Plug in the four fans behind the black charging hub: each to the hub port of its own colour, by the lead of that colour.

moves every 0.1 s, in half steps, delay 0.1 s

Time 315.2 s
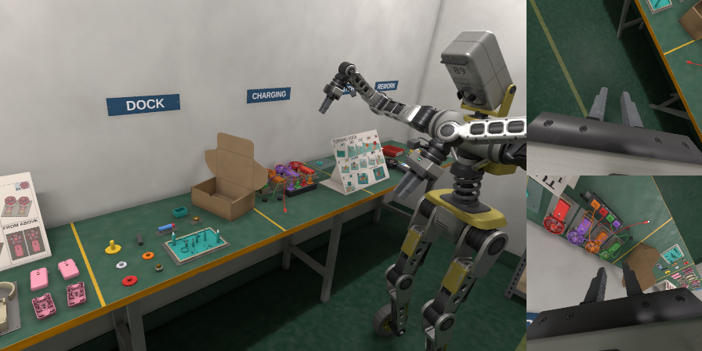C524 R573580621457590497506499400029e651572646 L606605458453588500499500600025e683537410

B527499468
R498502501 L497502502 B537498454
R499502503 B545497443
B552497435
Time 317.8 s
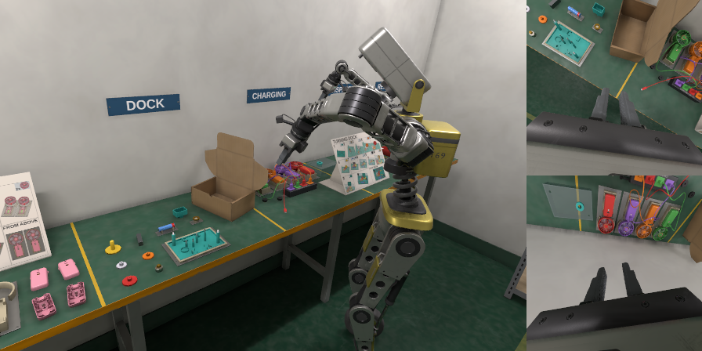C524 R579580673462590520453499412029e658572653 L522608520463589525556500583020e560538438

L515568574490532488500
L519576583487536487500
L520580588487538487500e456536601
L519580586488538489500
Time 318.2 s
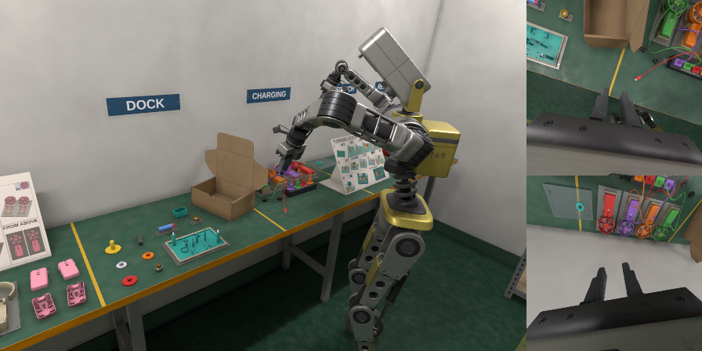C524 R579580673462590520453499412029e658572653 L525623536477594525574500567020e550543454

L517582584486538490500
L519582583485538491500
L518582582486538493500
L517582580484538494500
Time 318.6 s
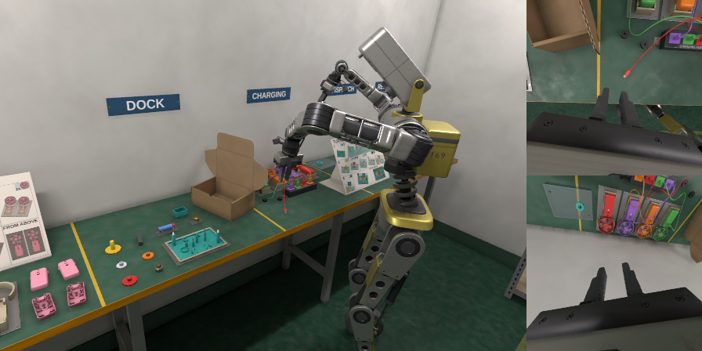C524 R579580673462590520453499412029e658572653 L529641555491598518590500543020e544555477

L517586577482538495500
L518586574483536497500
L516586564484534498500
L513582552487532499500
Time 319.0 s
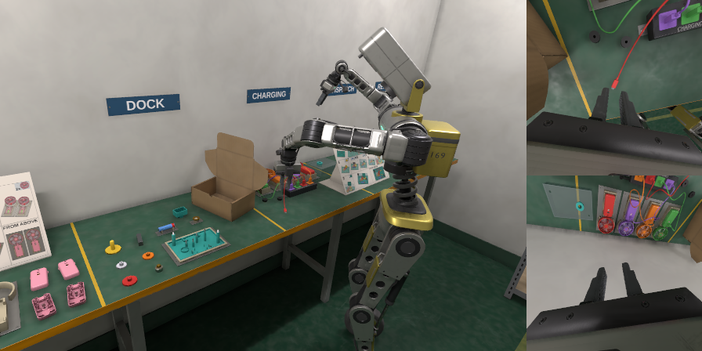C524 R579580673462590520453499412029e658572653 L533659571499600507599500517020e547573500

L507568536490524499500
L502552521492516503500
L498534508e524538522
L498518501498502501500
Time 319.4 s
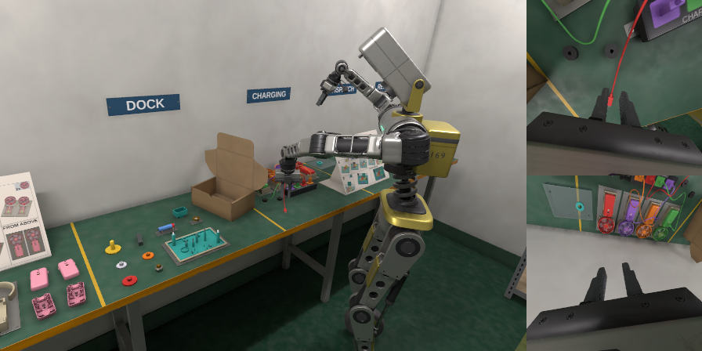C524 R579580673462590520453499412029e658572653 L535674578500600500600500501020e558590516

L496506498
hold
hold
L500506500
L498514501
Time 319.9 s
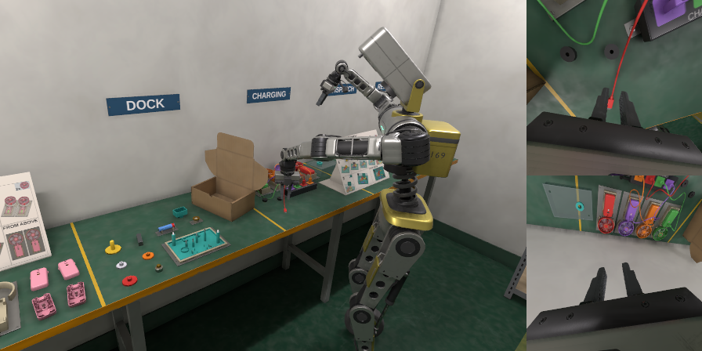C524 R579580673462590520453499412029e658572653 L535674578500600499600500500020e558591517

L499526503
L499534503
L499536503501500502500
L498534501e524536508
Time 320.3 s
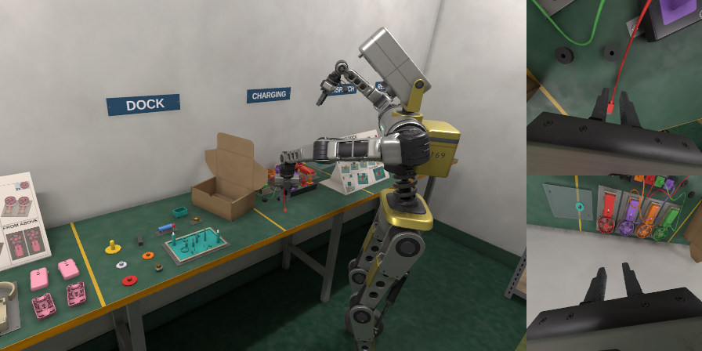C524 R579580673462590520453499412029e658572653 L535679578500600499600500501020e562595519

L499522498e516530502
L501510497e506516498
hold
hold
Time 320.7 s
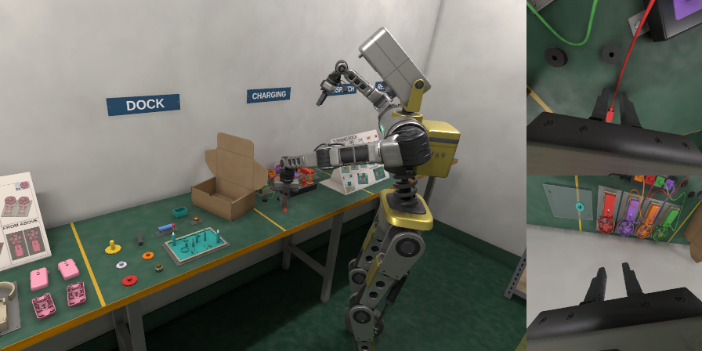C524 R579580673462590520453499412029e658572653 L534684578499600500600501500020e565600520

hold
R500502500 L500500500
R500506500e500506500 L500504500e500504500
R500508500e500508500 L500506500e497508499
L501504502
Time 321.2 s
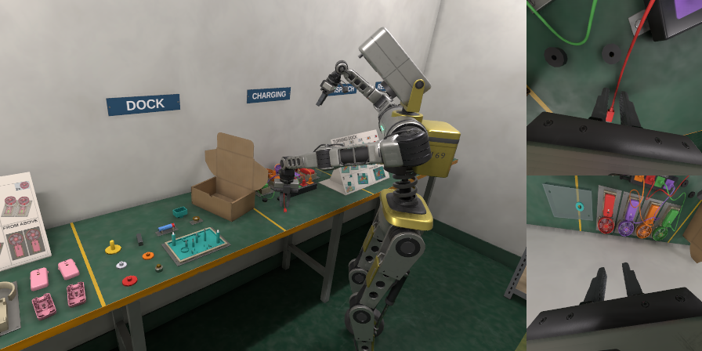C524 R579581673462590520453499412029e658572653 L534685578499600500600501500020e565601520

hold
hold
hold
L500502500500500500480
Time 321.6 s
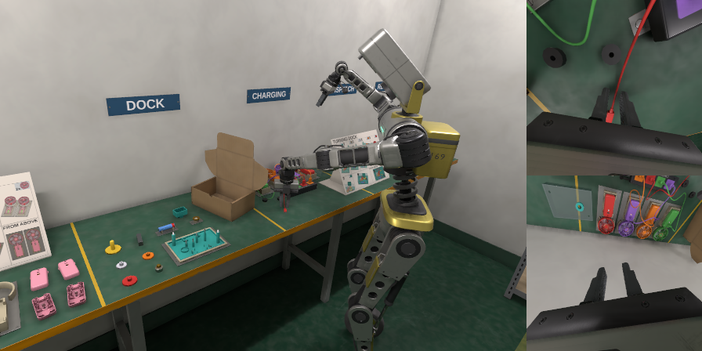C524 R579581673462590520453499412029e658573653 L534685579499600500600501500020e565602520

hold
hold
hold
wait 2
R498504489500500500497 L499496498
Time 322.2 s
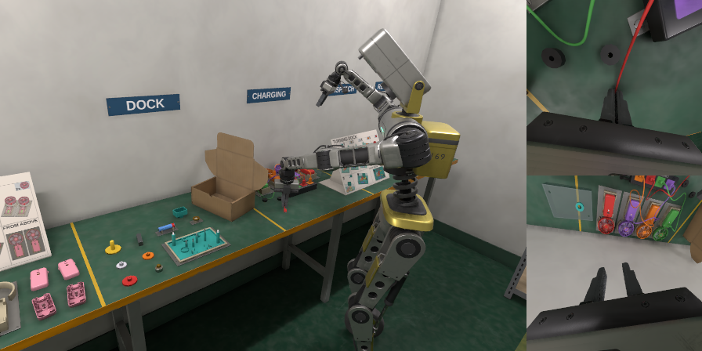C524 R579581673462590520453499412029e658573653 L535685579499600500600501500002e565602520

R496510476501502502500 L499486498
R493520457502502503500 L503474498507504500500
R489530440502504503500 L507464496516508499500
R484538422503504505500 L509454492525512498500
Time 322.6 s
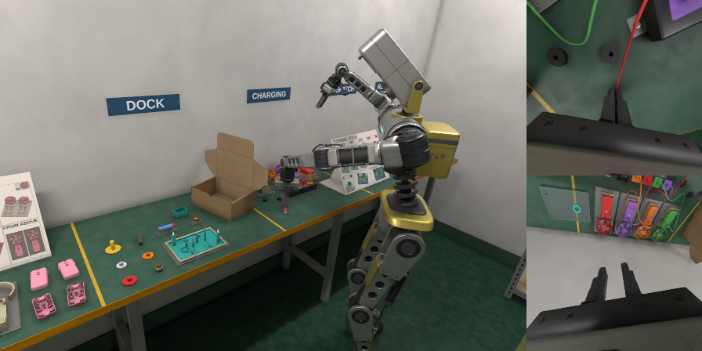C524 R578583668461590521452500412026e660573653 L535682578499600502600501499002e561599516

R481544410502506506500 L511448491531518496500
R478548404502506506500 L516448487539522494500
R472550403504506507500 L519448485543526493500
R464550406504504507500 L519450485544526490500
